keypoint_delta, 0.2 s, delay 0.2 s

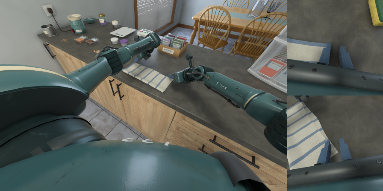R 170 418 516, -37 61 70, 89 0 46, 23. L -41 419 689, -46 79 40, 66 0 75, 23. Camera 441, 0 76 65, 100 0 0

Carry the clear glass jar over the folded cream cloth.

R512479487500499500500499500 L502465494514508499498504492
